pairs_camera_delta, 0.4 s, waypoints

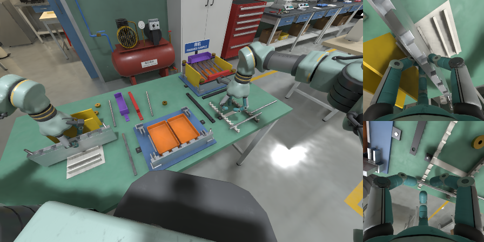R 229 -59 632, -5 68 73, 92 -25 29, 30, tips 0 -23 133, 19 11 132, -20 11 132. L -427 80 535, 0 66 75, 48 66 -58, 9, tips 0 19 146, 6 -7 142, -7 -7 142. Base. Camera 1335, 0 -66 -75

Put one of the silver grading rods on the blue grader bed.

R: position x=+69 y=+21 z=+17 rotation rx=-0.7 ry=+36.4 rz=+37.7 thumb thumb_x=+0 thumb_y=+0 thumb_z=+0 index index_x=+0 index_y=+0 index_z=+0 middle middle_x=+0 middle_y=+0 middle_z=+0 | L: position x=+70 y=-70 z=-21 rotation rx=+0.2 ry=+0.0 rz=+0.0 grip=-9 thumb thumb_x=+0 thumb_y=-24 thumb_z=-13 index index_x=-7 index_y=+17 index_z=-9 middle middle_x=+8 middle_y=+16 middle_z=-9 | base forward=+0 left=+0 turn_left=+0.0
